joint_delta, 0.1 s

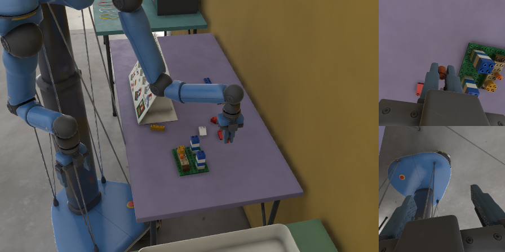R joints 6 -32 143 0 -111 -6, 230 -230 928, 0 0 -100, 0 -100 0, 94. L joints 10 17 92 0 -109 -48, 529 295 912, 1 0 -100, -61 -79 -1, 14. Torso joints 736. Base. Camera 1092 -748 1969, -45 62 -65, 79 62 4

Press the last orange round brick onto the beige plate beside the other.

L459435568502494542486 B500500500
